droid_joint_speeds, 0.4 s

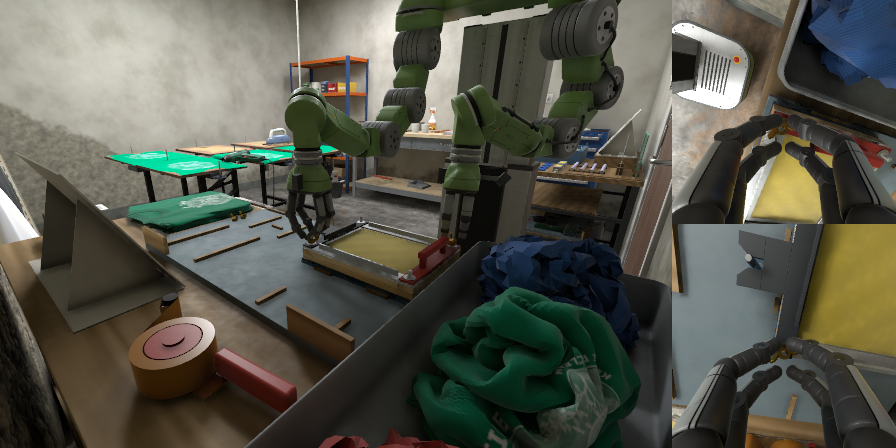R joints -4 22 25 63 123 144 25, 590 -159 96, 0 0 -100, -22 98 0, 4, tips 18 -9 147, 18 10 147, -18 10 147, -18 -10 147. L joints -20 -44 81 73 130 131 -9, 399 91 99, 10 0 -100, 94 33 10, 4, tips 18 11 147, 18 -9 147, -18 -10 147, -18 9 147. Torso joints 750. Base. Camera 1073 334 356, -71 -62 -33, -65 76 -1

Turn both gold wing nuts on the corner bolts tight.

[-0.01, -0.06, 0.21, -0.14, -0.03, 0.03, -2.24, 0.97, 0.000, 0.000, 0.000, 0.000, -0.004, -0.003, 0.000, 0.000, 0.000, 0.000, 0.004, 0.000, 0.01, 0.16, -0.21, 0.20, -0.20, 0.29, 2.02, 0.97, 0.000, 0.000, 0.000, 0.000, 0.000, 0.000, 0.000, 0.000, 0.000, 0.000, 0.000, 0.000, -0.002, 0.000, 0.000, 0.000]
